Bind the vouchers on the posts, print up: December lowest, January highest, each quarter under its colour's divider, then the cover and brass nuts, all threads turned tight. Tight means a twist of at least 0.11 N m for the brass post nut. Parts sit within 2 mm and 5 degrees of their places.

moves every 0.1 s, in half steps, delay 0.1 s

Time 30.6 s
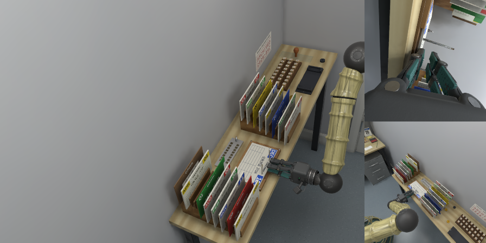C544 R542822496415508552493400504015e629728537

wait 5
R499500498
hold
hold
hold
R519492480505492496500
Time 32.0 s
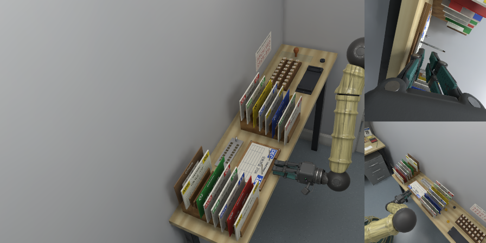C544 R547818489409508541487401492015e631719535

R472442460542446473500
R465442464542446471500
R462444469542446471500e561382422
R460444470542444471500e558400427
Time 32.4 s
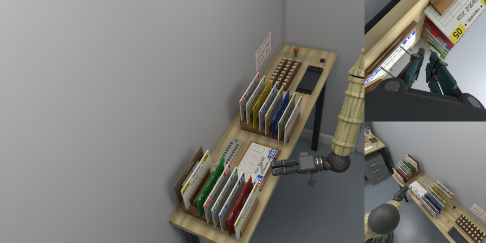C544 R541806480402518507481413455015e642692521

R459446472542446473500e559426445
R459448472542446473500e557456473
R459452472540448474500e556490513
R464460477535456477500e545524549
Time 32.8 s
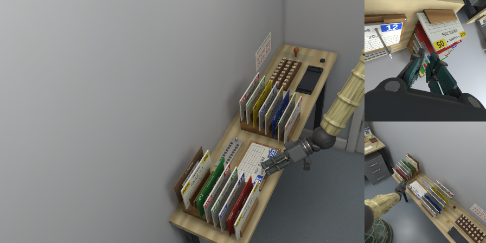C544 R533794474411540477491435424015e654676510

R469470480530464481500e538560581
R470474482527468484500e530600610
R468472482527464484500e509620612
R460468484532460480500e477604579
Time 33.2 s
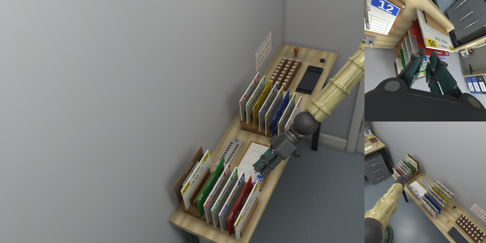C544 R526787468427559465507456411015e661686524

R459470472533454478500e443566533
R454472463537450477500e415534495
R451472460540446474500e394512466
R450476463542446473500e386496443
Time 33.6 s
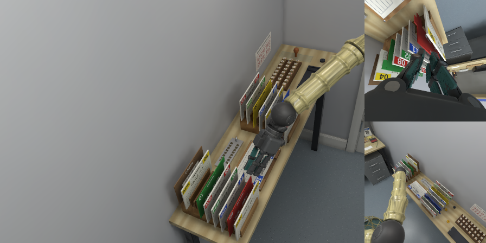C544 R517781464450578463532477408015e651701533

R448478463543446475500e382486424
R448484463543446475500e380484410
R447494461543448475500e381488397
R450512464541452476500e389496397
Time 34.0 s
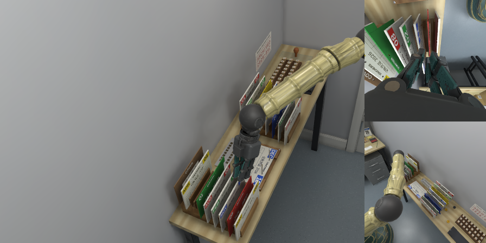C544 R506776456480595476565494424015e626700517

R458528470538458479500e404506407
R472534483525472486500
R488532493513486494500
R496518501
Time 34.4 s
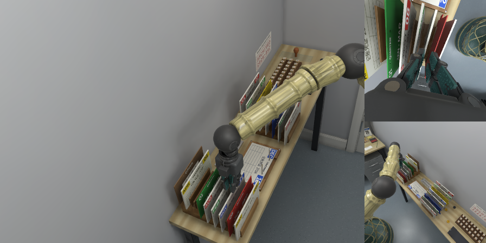C544 R497780449499600497585499447015e606701499

hold
hold
hold
hold
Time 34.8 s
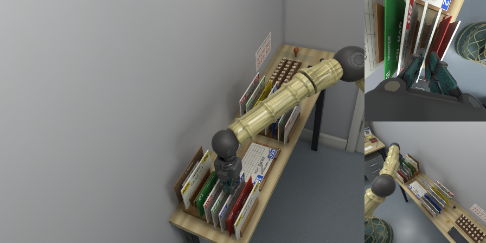C544 R496782449500600499586500449015e604701497

R502502501
R502512499
R500522500500502500500
R498534499
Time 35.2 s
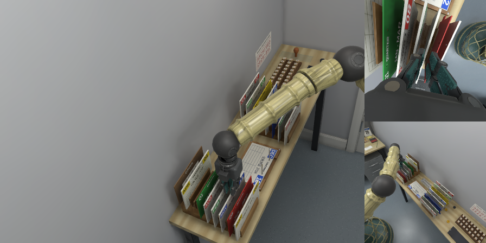C544 R497784449500600499586500449015e604702498

R499538498
R500532500
R500520500
hold
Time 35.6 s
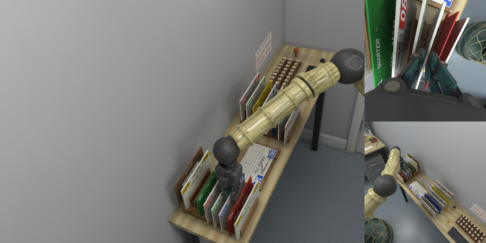C544 R496791449500600499585500448015e603704498

R500502500500500500485
hold
hold
hold
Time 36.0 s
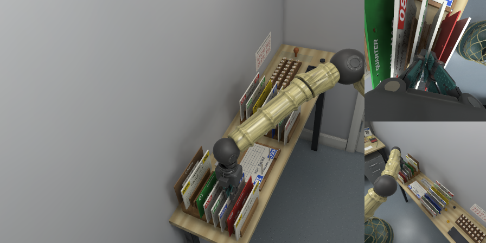C544 R496792449500600499585500448005e602704498

R502496499
R502476499e505496503
R500448500e513486501
R504412505499502502500e522470498
R510384512497504503500e536460502
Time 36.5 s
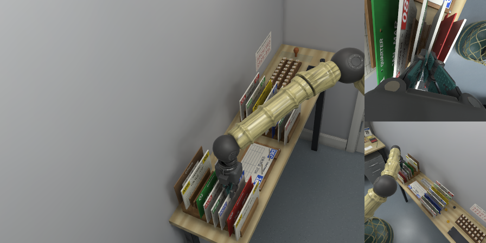C544 R496787449500600499585500448004e604703498

R520372527490512507500e556460521
R532380545482522511500e576466547
R541406557470536517500
R545434562459546524500
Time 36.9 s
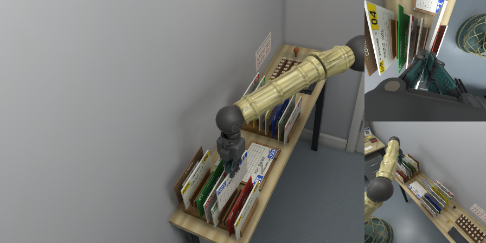C544 R500761455494600492580500440005e616694503

R547462561454552528500
R546482558452554528500e630530604
R544496552452554528500
R544504552452554528500
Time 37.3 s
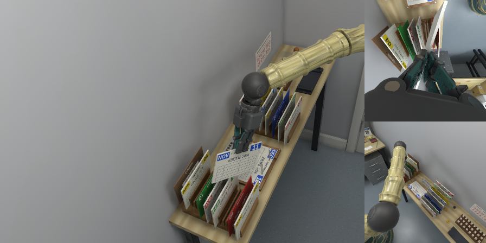C544 R510751468467589468553490416004e643696525

R545508549452554528500
R544512545454554528500
R541516540456550527500
R535516536459546524500
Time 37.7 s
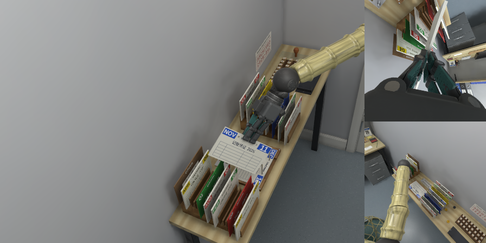C544 R519752479435565461521466408004e670702539

R532518532464542521500e566450470
R530518525470538517500
R528516519471534517500
R529516523470538519500e501400408
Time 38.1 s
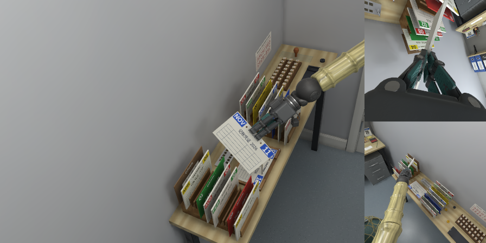C544 R527756487415542469501442418004e686692534

R532524530465544523500e484418417
R535532536459550524500e470446438
R537540533456554527500e455476467
R536550531456556527500e439504497
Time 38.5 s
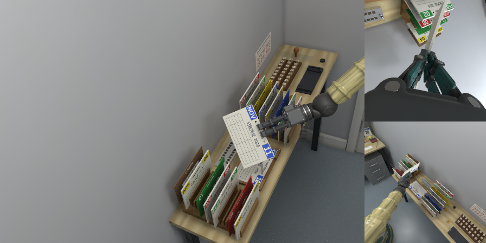C544 R534761493403521490489421439004e684676518

R533564528456556527500e418532526
R523578522456554527500e386548531
R510596512459548524500e339540497
R496608501467542522500e308536462
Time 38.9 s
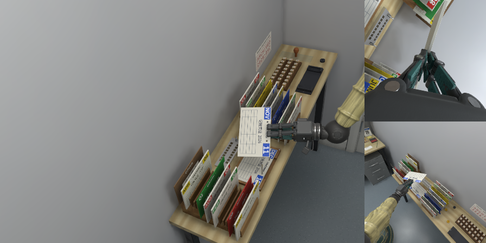C544 R542774499404504527489404475004e668681520

R487612489476532517500e319562473
R480612483481524512500e353592503
R484590488488514508500
R488560489495506504500
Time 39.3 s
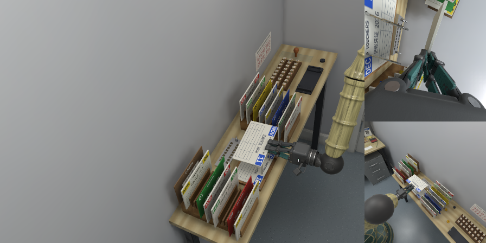C544 R540797499413500550498400497004e632694516

R495528489
hold
hold
hold
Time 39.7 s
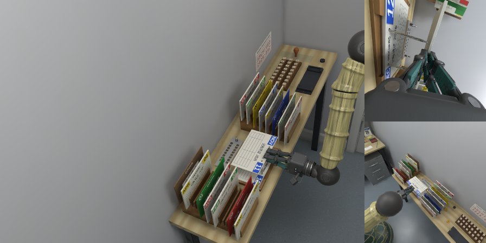C544 R539806497415500552500400500004e623702517

R500500500497498497500
R501504502496498495500
R501508502497500497500
R500516500
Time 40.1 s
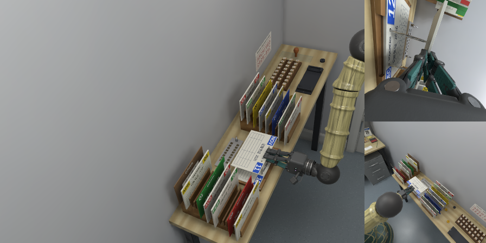C544 R539806498414503552498400501004e625701518

R500528500499500498500
R500536500499500498500
R500546500499500496500
R499550498497500497500
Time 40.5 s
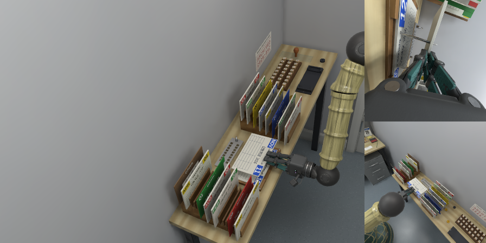C544 R539812498415505552496400502005e622705519

R499540498497500497500
R500524500
R500510500
hold
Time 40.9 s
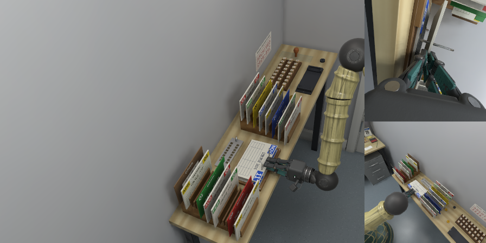C544 R539820498415508552494400504004e618711520

hold
hold
R500500500500500500510
R500500500500500500509
hold
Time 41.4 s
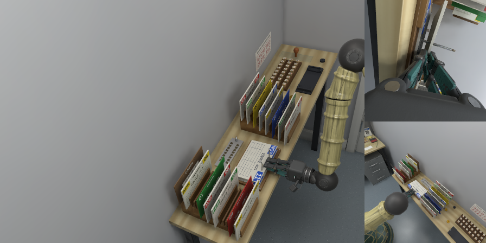C544 R539821498415508552493400504005e618712520

hold
R516498491502498499500
R545494475504496499500e500490494
R562480476512484492500e518460484
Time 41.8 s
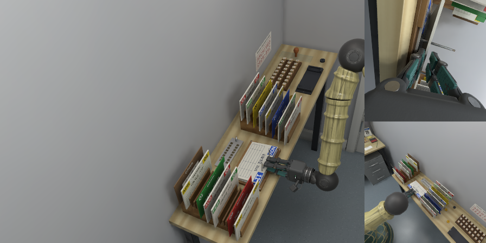C544 R540821497415508551493400504015e618711520

R559460495527466484500e552412470
R543446519537454477500e593390475
R524444533541450476500e609388473
R510446543541448476500e604390455
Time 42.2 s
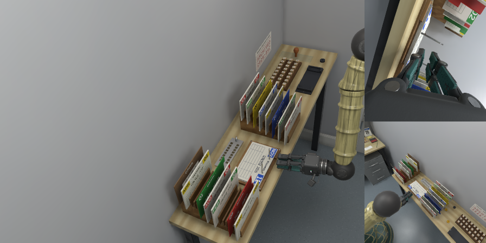C544 R552813496406510533484403483015e629696516

R504444549540446474500e598396443
R502442551542448473500
R502446551540452474500
R500452550536454475500
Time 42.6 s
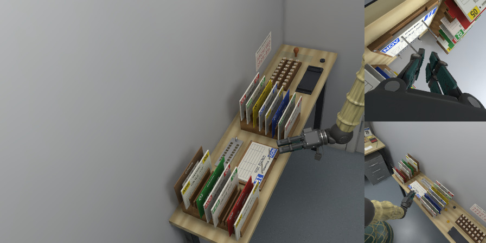C544 R553801506402522498482417447015e650675506

R497454549535456477500e543462463
R497456547535456477500e514466454
R495458547537454477500e483470442
R496458551539452476500e453476432
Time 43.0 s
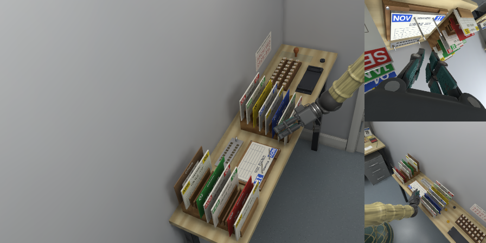C544 R553791517413542475492438422015e660665498

R495458554538450474500
R494458558540448474500
R493462562542446473500
R494464564542444473500
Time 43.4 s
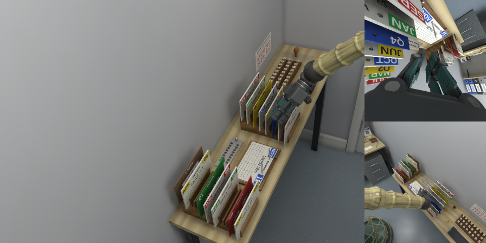C544 R552781530434566463515463408015e648662483

R491466563542444473500
R491468563544444473500e428528473
R492472565544444473500e421534471
R493478569542444473500e395548453
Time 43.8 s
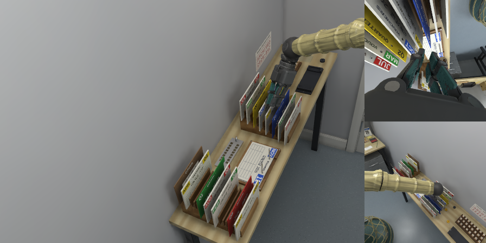C544 R551773545465588468548487413015e631666475

R490490565542446473500e392554450
R491508561540448474500e402560457
R497522553535454477500e425552472
R497534534523470485500e455534488
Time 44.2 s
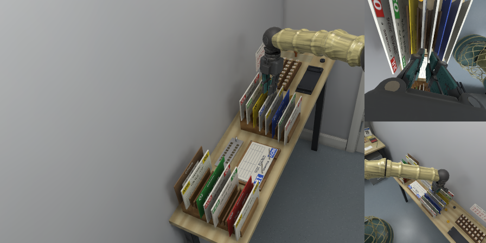C544 R549770560492599489577499437015e611677466

R498534515510486493500
R499522502503494497500
hold
hold
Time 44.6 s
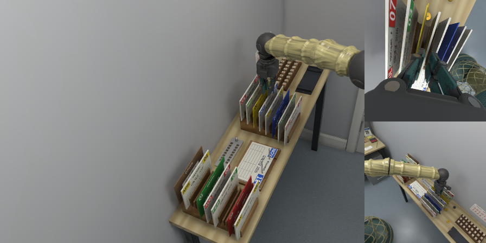C544 R549776565500600500586500448015e604682464

R501502498
hold
hold
hold
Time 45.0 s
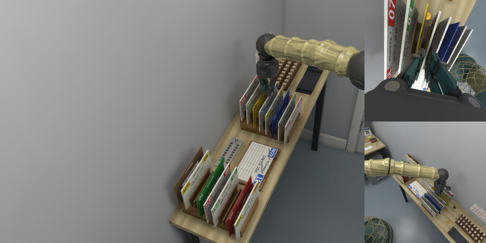C544 R549776565500600500586500449015e604682464

hold
R501512496
R500526494
R501536496
R501540498
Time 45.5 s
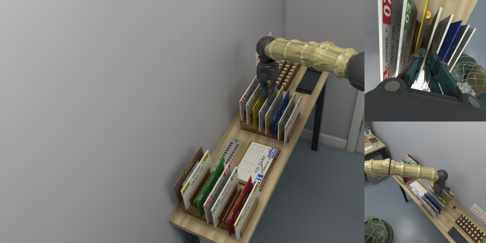C544 R549780564500600500586499449015e603683464

R500532500
R500520500
hold
R502502499501500502485
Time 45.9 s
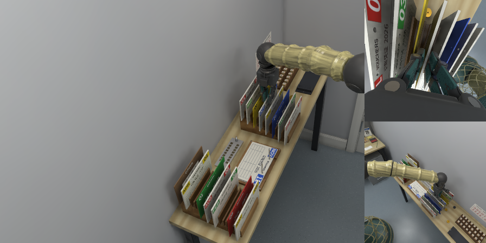C544 R549786564500600500586499449015e602685465

hold
R500500500500500500500
hold
R500496500
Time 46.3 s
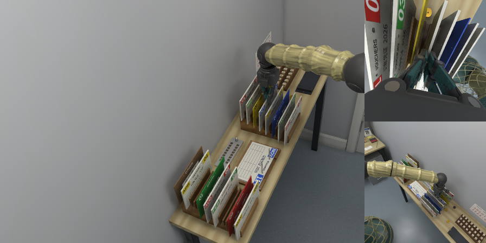C544 R549786564500600500586500449004e602685465

R500476500e510490499
R499450498e515482496
R498414494e521474488
R495386491497504503500e527470484
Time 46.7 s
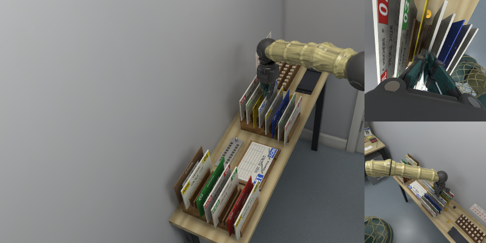C544 R549779564500600500586500449005e603683464

R491374477491510505500e532468489
R490378465482520509500
R491406448470534517500
R492438438461544524500
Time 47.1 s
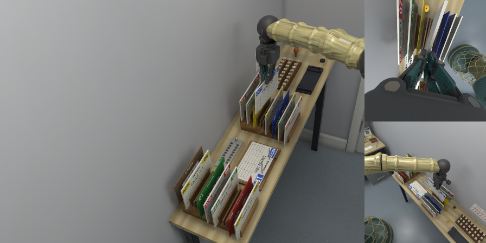C544 R547753559494599491579499439004e610676461

R496470435456550527500e556460505
R496494435452554528500e560460506
R496512437452554528500
R495520439454554528500
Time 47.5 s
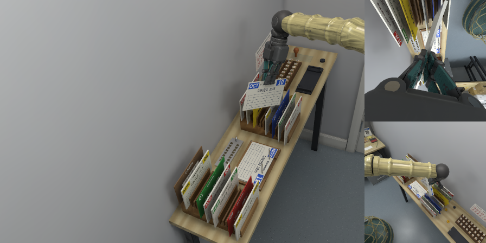C544 R546748545466588467552488415004e621667461

R494528442454554528500
R494532443454554528500
R493538446454554528500e555474511
R493542448454554528500e555478517
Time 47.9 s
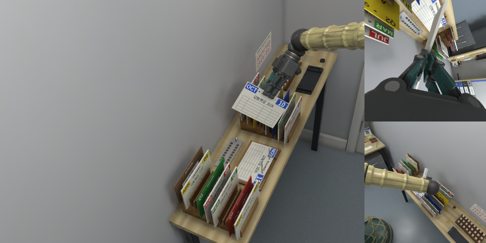C544 R545754532435565461520465409004e632661460

R493546448454554528500e547484520
R492548450454552528500e538490522
R492548450454552528500e526496526
R492550452456552527500e512504526
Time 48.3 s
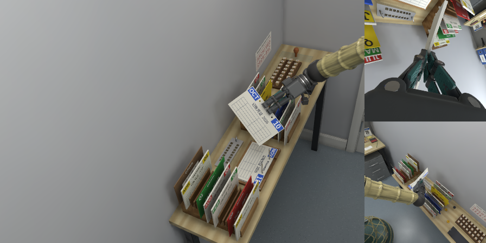C544 R543763522411536474497437423004e642657464

R493552454457550525500e492510523
R494554456457548525500e475518520
R494556456459548524500e457526519
R494558458459548524500e442532517
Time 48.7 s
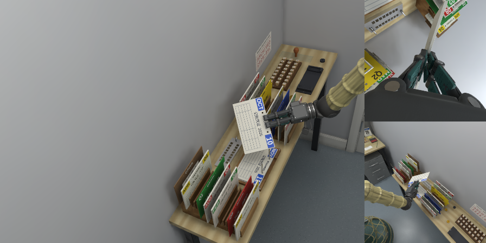C544 R541774512401514502487414451004e641659469

R494564458459548524500e428544523
R494574456459548524500e418558532
R495586460461546524500e409574539
R496592464469538522500e404588542
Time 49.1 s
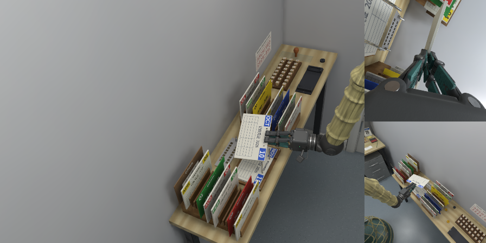C544 R540789503407502536492402485004e626668473

R496586472477526515500e417584538
R497562484488514508500
R498534492495506504500
R499514496
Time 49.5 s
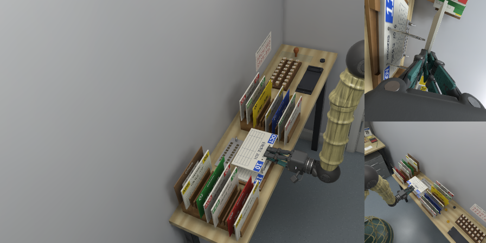C544 R539805498414500551499400500004e609685481

hold
hold
hold
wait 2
R500496500
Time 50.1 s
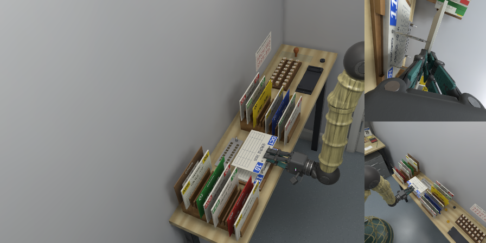C544 R539806497414501552500400500004e607687482

hold
hold
hold
R500502500499500498500
R498506501499500496500
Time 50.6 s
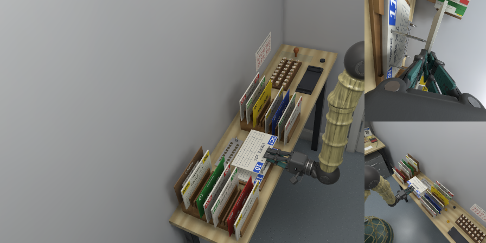C544 R539806497414501552499400500004e607687482

R498510501
R500516500499500498500
R500524500499500498500
R500532500499500498500
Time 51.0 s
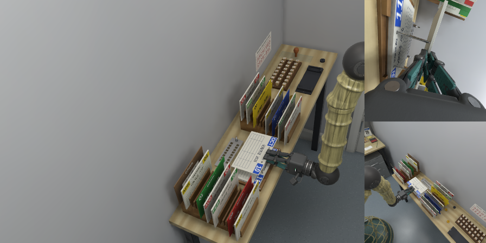C544 R539808498414503552497400501004e607688482

R500542500497500497500
R500546500497500497500e473534506
R500536500
R499522498499500498500
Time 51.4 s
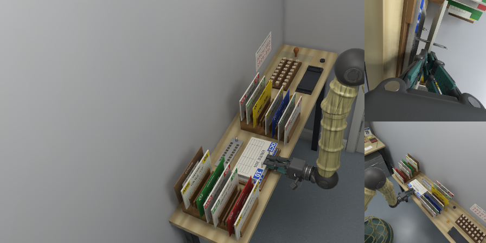C544 R539818498415506552495400503004e602694484

R501510498
R502502499
hold
hold
R500498500500500500510
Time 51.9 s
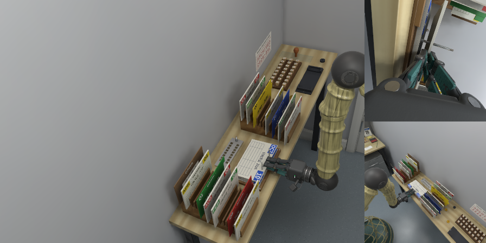C544 R539820498415507552494400503004e600697484

R500500500500500500509
hold
hold
R516498491502500499500
